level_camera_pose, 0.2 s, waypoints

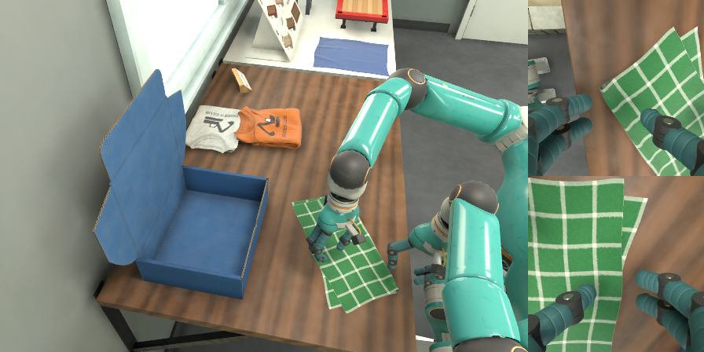R 159 739 489, -2 100 -7, -90 -5 -44, 34, tips 0 -26 146, 12 25 147, -12 25 147. L 314 736 437, -22 98 2, -93 -21 31, 42, tips 0 30 145, 12 -29 147, -12 -29 147. Base. Camera 825, 1 72 70, 100 -1 0
R540685372498600493410495456034t500500500i500500500m500500500 L579684359478598502407479531042t500500500i500500500m500500500 B500500500

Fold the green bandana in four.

R542684377499600494417496445038t500498500i500502500m500502500 L576683357481598502410481538046t500502500i500498500m500498500
